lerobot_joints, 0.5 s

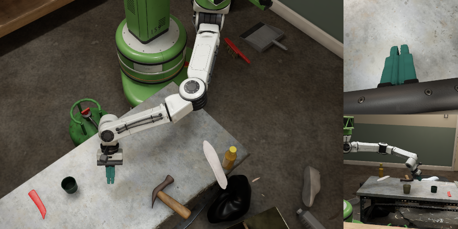R joints 47 87 100 67 -51 -71 90, 514 -674 79, 47 -43 -77, -60 -79 8, 4. Torso joints 81. Camera 1039 -843 1367, -39 36 -85, 66 75 2
{"j1.pos": 47.3, "j2.pos": 86.7, "j3.pos": 100.1, "j4.pos": 67.4, "j5.pos": -51.1, "j6.pos": -70.6, "j7.pos": 90.0, "grip.pos": 4, "t1.pos": 80.6}

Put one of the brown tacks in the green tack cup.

{"j1.pos": 51.9, "j2.pos": 86.9, "j3.pos": 101.4, "j4.pos": 64.4, "j5.pos": -50.4, "j6.pos": -57.4, "j7.pos": 105.2, "grip.pos": 6, "t1.pos": 79.2}
